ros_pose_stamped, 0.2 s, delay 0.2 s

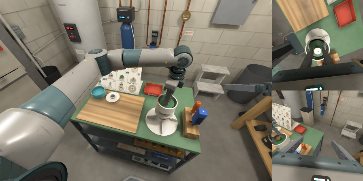R 611 -364 345, 69 36 -63, 37 -92 -11, 128. L 554 -58 227, 0 0 -100, 95 -31 0, 38. Base. Camera 134 17 699, 68 17 -72, 24 -97 0
right_pose: {position: {x: 0.6110, y: -0.3636, z: 0.3454}, orientation: {x: -0.891, y: -0.151, z: -0.408, w: 0.130}}
right_gripper: {position: 0.1280}
left_pose: {position: {x: 0.5541, y: -0.0582, z: 0.2274}, orientation: {x: -0.808, y: -0.589, z: 0.001, w: 0.001}}
left_gripper: {position: 0.0380}
base: {forward: 0.0000, left: 0.0000, turn_left: 0.000}

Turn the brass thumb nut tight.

left_pose: {position: {x: 0.5540, y: -0.0586, z: 0.2274}, orientation: {x: -0.810, y: -0.587, z: 0.001, w: 0.002}}
left_gripper: {position: 0.0000}
base: {forward: 0.0001, left: -0.0001, turn_left: 0.000}
